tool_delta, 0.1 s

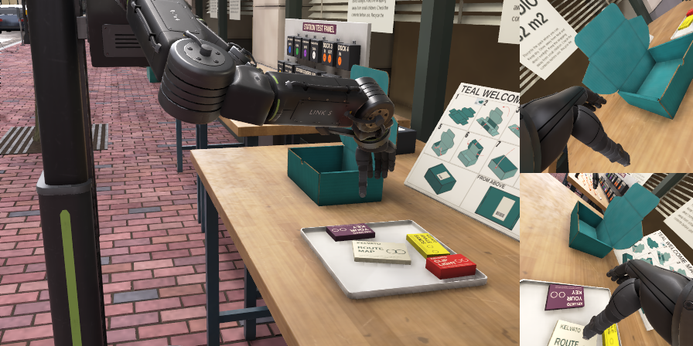R 211 311 981, 5 100 7, 37 -8 93, 81, tips 12 -10 103, 18 89 104, 3 89 105, -10 90 102, -24 87 86. L 67 284 1517, 26 97 -5, -95 26 18, 81, tips 13 10 103, 18 -88 105, 3 -90 105, -11 -90 102, -24 -88 86. Base. Camera 1236, 0 29 96, 100 -1 0

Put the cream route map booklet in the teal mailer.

R468462506506504476500t500500500i500500500m500500500l500500500 L500500500500500500499t500500500i500499500m500500500r500501500l500501500 B500500500
